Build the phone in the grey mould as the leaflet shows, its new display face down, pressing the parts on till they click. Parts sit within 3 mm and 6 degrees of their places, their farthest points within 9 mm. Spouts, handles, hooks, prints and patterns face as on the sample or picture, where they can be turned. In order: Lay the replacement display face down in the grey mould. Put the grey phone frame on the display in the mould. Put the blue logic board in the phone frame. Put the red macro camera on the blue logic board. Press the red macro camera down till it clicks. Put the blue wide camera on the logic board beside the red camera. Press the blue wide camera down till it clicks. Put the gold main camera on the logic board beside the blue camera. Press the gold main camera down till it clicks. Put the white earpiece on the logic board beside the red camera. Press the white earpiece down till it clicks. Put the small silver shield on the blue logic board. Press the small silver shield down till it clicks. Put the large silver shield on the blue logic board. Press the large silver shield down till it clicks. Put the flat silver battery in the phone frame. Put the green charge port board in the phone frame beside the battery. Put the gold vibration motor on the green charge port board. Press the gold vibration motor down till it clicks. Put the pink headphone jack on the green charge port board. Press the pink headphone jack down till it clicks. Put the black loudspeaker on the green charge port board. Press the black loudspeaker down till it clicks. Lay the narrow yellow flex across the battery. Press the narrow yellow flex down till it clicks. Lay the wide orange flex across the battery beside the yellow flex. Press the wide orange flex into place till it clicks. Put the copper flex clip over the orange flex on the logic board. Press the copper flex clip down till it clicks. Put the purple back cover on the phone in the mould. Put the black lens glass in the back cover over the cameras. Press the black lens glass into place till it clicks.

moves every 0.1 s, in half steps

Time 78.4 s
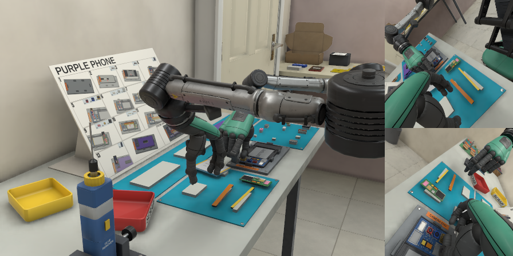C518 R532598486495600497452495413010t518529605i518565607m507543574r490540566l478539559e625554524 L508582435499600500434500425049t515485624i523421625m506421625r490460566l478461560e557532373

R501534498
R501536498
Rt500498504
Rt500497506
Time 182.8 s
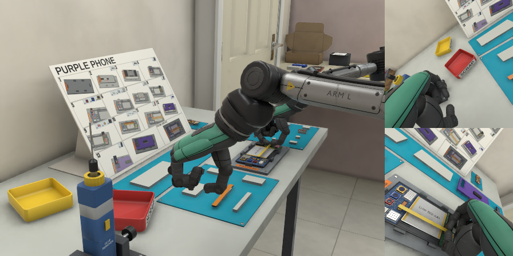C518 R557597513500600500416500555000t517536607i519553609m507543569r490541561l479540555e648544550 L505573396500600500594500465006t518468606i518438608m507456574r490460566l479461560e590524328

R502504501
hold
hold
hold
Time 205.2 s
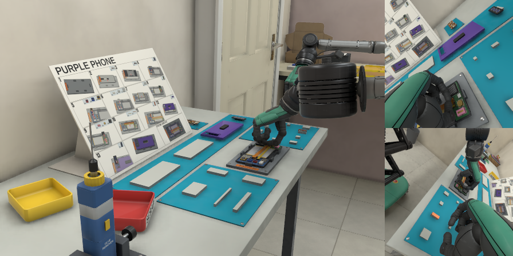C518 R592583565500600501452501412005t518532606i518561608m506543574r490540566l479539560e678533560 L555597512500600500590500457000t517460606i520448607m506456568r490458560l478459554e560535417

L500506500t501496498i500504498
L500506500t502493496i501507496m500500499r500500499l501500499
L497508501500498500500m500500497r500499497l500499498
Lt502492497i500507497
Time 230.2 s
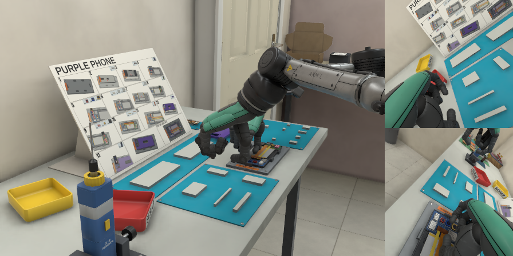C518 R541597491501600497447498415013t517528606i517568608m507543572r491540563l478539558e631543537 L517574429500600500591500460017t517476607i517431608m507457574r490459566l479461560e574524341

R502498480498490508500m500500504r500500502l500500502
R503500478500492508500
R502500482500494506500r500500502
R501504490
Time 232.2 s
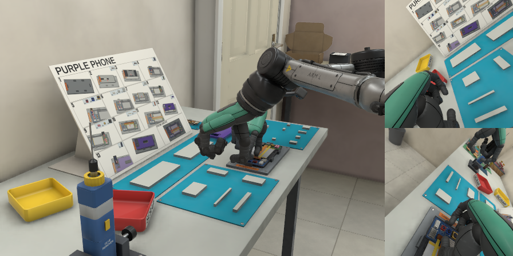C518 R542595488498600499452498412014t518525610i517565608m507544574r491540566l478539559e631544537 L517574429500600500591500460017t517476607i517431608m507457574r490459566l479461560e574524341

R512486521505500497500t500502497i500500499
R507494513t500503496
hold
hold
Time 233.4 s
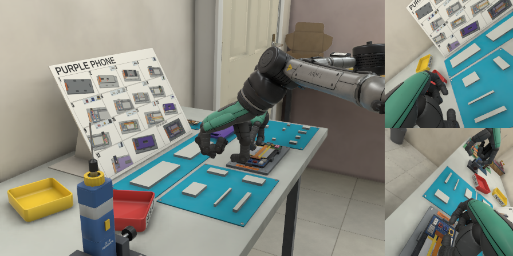C518 R543591490499600500452499412012t518528606i517565607m507544574r491540566l478539559e632540539 L517574429499600500591500460017t517476607i517431608m507457574r490459566l479461560e574524341

hold
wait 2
Ri500500501
Rt500498504i499504506m499500504
Rt500487514i498516515m499502521
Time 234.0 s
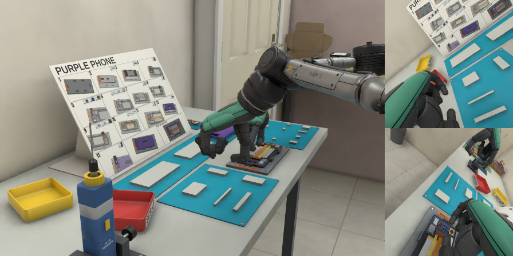C518 R543591490499600500452499412012t518528607i517566609m506544575r491540566l478539559e632540539 L517574429500600500591500460017t517476607i517431608m507457574r490459566l479461560e574524341

Rt500472518i502530517m498522542
Rt499465512i504533509m500555545
Rt499473503i507523501m501551529
Rt498485498i506510498m502538507
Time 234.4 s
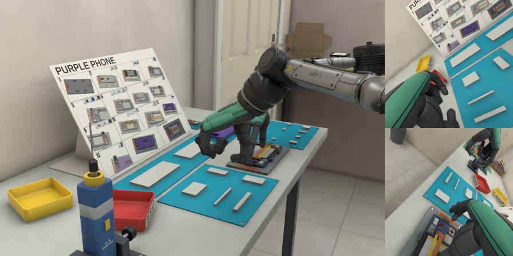C518 R543591490499600500452499412087t517493625i520602625m505588626r491540566l478539559e632540539 L517574429500600500591500460017t517476607i517431608m507457574r490459566l479461560e574524341

Rm501519499
Rm500510500
Rt499500500i500501500
R499498502500502500500t500503501i500493501m500495500
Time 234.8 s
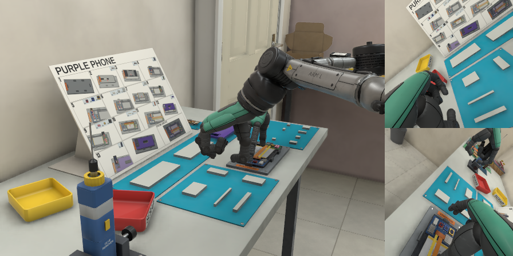C518 R543591490499600500452499412096t515487623i524606624m506606625r491540566l478539559e632540539 L517574429500600500591500460017t517476607i517431608m507457574r490459566l479461560e574524341

R498494506500508500500t500508502i500487502m500488500
R499488510500516500500t500511501i500485501m500489500
R495484524500528500500t500511501i500488500m500488500
R493482537500536500500t499511500i500497500m500495500
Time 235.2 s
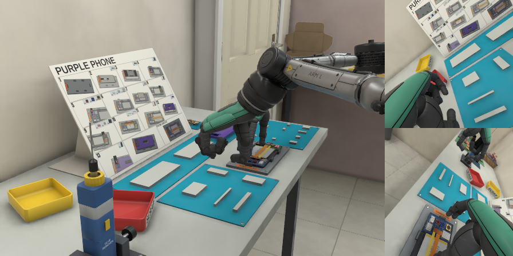C518 R542589492499600500443499418078t516499625i524590626m506593625r491540566l478539559e633539541 L517574429500600500591500460017t517476607i517431608m507457574r490459566l479461560e574524341

R487482555500540500500t499505500i500497500m500495500
R484486564500542500500t500503500m500496500
R482490572500542500500t500503500
R482492572500540500500t501514500i499494500m500493499r499500499l501500499
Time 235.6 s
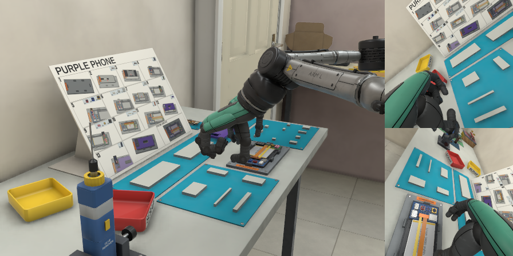C518 R539586507499600500420499440067t515505625i524587626m506587625r491540566l478539559e638536545 L517574429500600500591500460017t517476607i517431608m507457574r490459566l479461560e574524341

R481492574500540500500t500500499i500499500m500499500r499500500l501500500e512482514
R481494574500542500500t500505500i500497500m500497500
R481498574502542501500t500495500i500503500m500503501
R482498572502540501500t500498500i500502500m500502500
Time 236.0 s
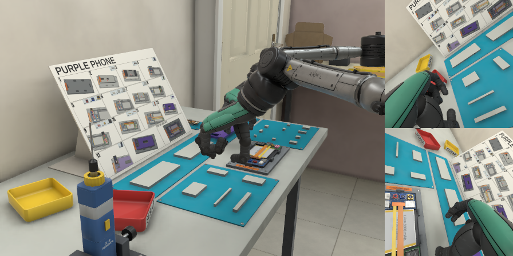C518 R535585521499600501406499465061t515509625i523585626m506585626r490540566l479539559e640534547 L517574429500600500591500460017t517476607i517431608m507457574r490459566l479461560e574524341

R484500572500540500500
R484500572500540500500
R481504574500542500500
R481504574500542500500
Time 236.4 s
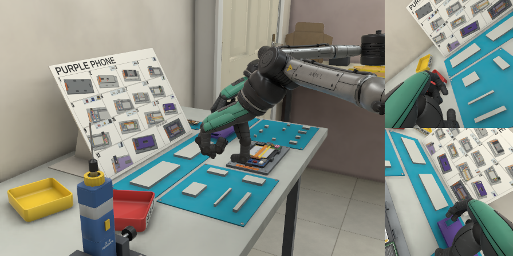C518 R532586536500600500400500493064t515507624i523586626m506587625r490540566l479539559e640533547 L517574429499600500591500460017t517476607i517431608m507457574r490459566l479461560e574524341

R482508570500542500500
R484508566502540501500
R487510557502540501500e480492490
R487510548500540500500e483490486
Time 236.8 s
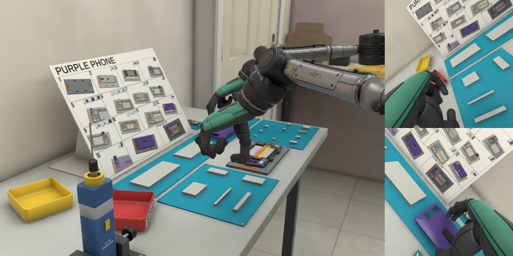C518 R528588549500600500402500522064t515507624i523586626m506587625r490540566l479539559e637532546 L517574429499600500591500460017t517476607i517431608m507457574r490459566l479461560e574524341

R490512539500542500500
R493514529502540501500
R497516518503532499500
R497512510500524500500
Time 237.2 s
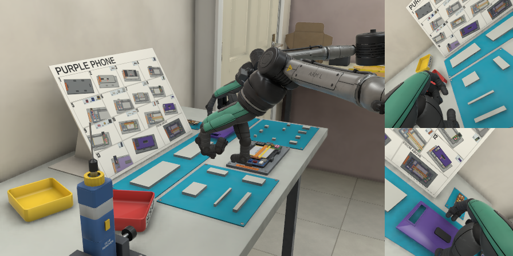C518 R527590554500600500411500545064t515507624i523586626m506587625r490540566l479539559e634532543 L517574429500600500591500460017t517476607i517431608m507457574r490459566l479461560e574524341

R499506504500514500500
hold
hold
R501506498
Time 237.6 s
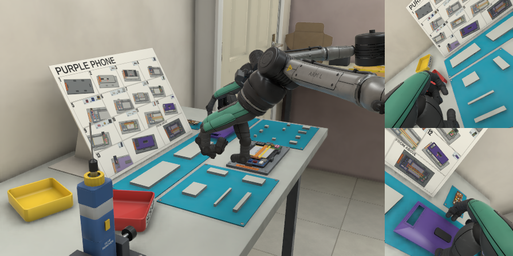C518 R527591555500600500413500549064t515507624i523586626m506587625r490540566l479539559e633532542 L517574429500600500591500460017t517476607i517431608m507457574r490459566l479461560e574524341

R501512498
R501514498
R500512500
R500508500
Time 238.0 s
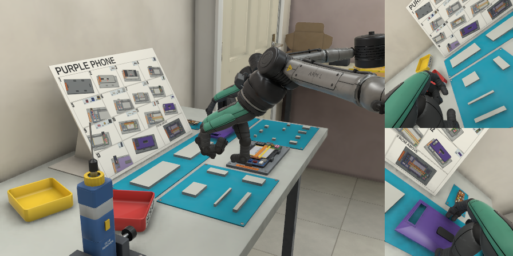C518 R527594554500600500413500549064t515507624i523586626m506587625r490540566l479539559e633533542 L517574429500600500591500460017t517476607i517431608m507457574r490459566l479461560e574524341

R500506500
hold
hold
R502500501t500503500i500498500m500497500
Rt500505500i500496500m500495500
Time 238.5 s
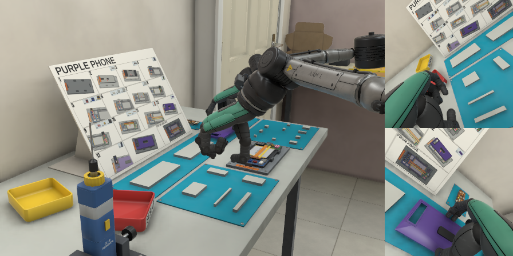C518 R527594554500600500413500549063t515508624i523586626m506586625r490540566l479539559e633533542 L517574429500600500591500460017t517476607i517431608m507457574r490459566l479461560e574524341

hold
Rt499500500i500496500m500495500
Rt500499500i500496500m500495500
Ri500495500m501500500
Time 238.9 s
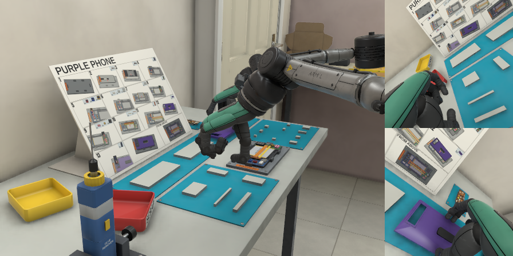C518 R527594555500600500413500549060t515507624i523581626m506582625r490540566l479539559e633533542 L517574429500600500591500460017t517476607i517431608m507457574r490459566l479461560e574524341

Ri500495500m500501500
Ri500495500
Ri500495500
Rt500506500i500498500m500497500
Rt501515499i500494499m500493499r500500497l500500498
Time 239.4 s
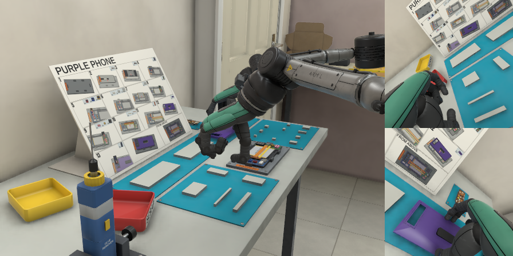C518 R527594555500600500413500549059t515507624i524579626m506582625r490540566l479539559e633533542 L517574429500600500591500460017t517476607i517431608m507457574r490459566l479461560e574524341

Rt501523498i499490498m500489498
Rt502522498l501500497
Ri499493499r500500497
Rl501501498
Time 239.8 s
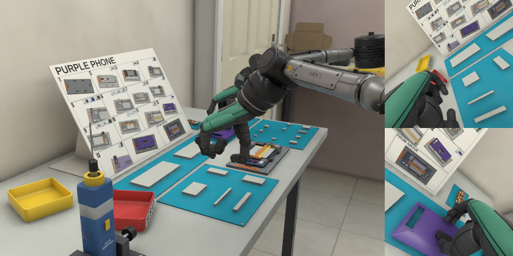C518 R527594555500600500413500549037t516524624i523574625m506577625r490540562l479539556e633533542 L517574429500600500591500460017t517476607i517431608m507457574r490459566l479461560e574524341

Rr500500497l500500498
Rr500500497l500500498
Rl500500498
Rt500504499i499496499m500496499
Rt500496500i500502500m500502500r500500502l501500502
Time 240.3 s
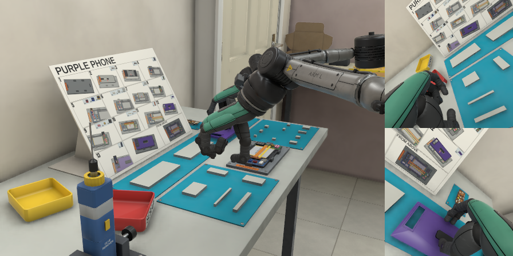C518 R527594555500600500413500549037t516524623i523574625m506577625r490540559l479540553e633533542 L517574429500600500591500460017t517476607i517431608m507457574r490459566l479461560e574524341

Rt500486501i500510501m500508501r500501505l501498503
Rt500483501i501512501m500510501l500499505
R500502500t499482500i500511500r500501503
Rt499489500i500504500r500500502l500501503
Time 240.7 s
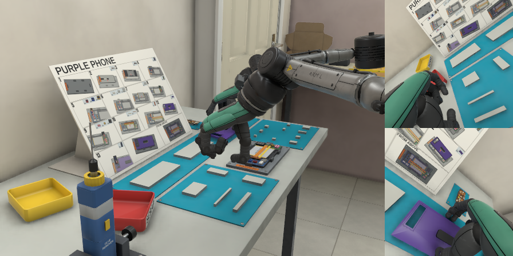C518 R527594555500600500413500549065t515507624i524587626m506587626r490541564l478539558e633533542 L517574429500600500591500460017t517476607i517431608m507457574r490459566l479461560e574524341

Rt500497500r500500502
Rt500501501
R500496500r500500501
R500490500t500502500
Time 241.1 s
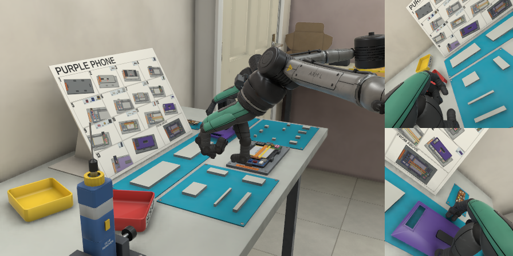C518 R527594555500600500413500549066t515506625i524587626m506587626r490541566l479539560e633533542 L517574429500600500591500460017t517476607i517431608m507457574r490459566l479461560e574524341

R500486500
R500484500
R500486500
R500490500
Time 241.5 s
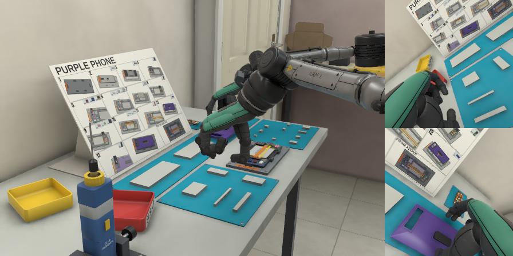C518 R527591555500600500413500549065t515507624i524587626m506587626r490540566l479539560e633532542 L517574429500600500591500460017t517476607i517431608m507457574r490459566l479461560e574524341

R503494499
hold
R500498500
hold
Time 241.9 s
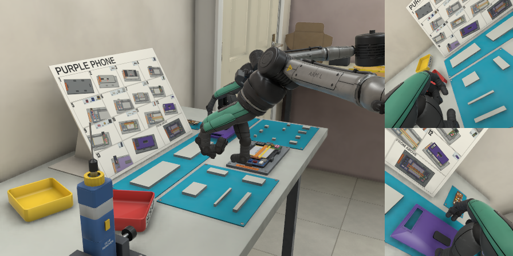C518 R527591555500600500413500549065t515507624i524587626m506587626r490540566l479539560e633532542 L517574429500600500591500460017t517476607i517431608m507457574r490459566l479461560e574524341

hold
R505496497
R509494497500498500500
R509498497
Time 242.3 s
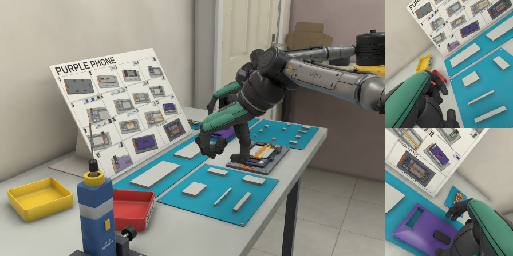C518 R528590554500600500412500548065t515507624i524587626m506587626r490540566l479539560e634532543 L517574429500600500591500460017t517476607i517431608m507457574r490459566l479461560e574524341

R507502498499498502500
R505504497
hold
hold
hold
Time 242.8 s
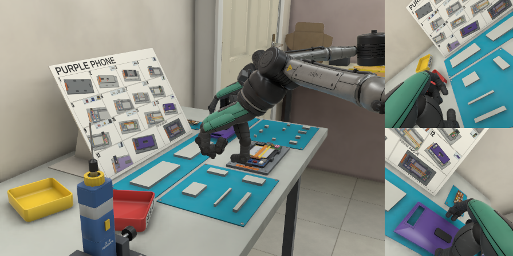C518 R529591554499600500412499548065t515507624i524587626m506587626r490540566l479539560e636532544 L517574429500600500591500460017t517476607i517431608m507457574r490459566l479461560e574524341

R500506500
R500512500
R500514500501500498500
R500512500
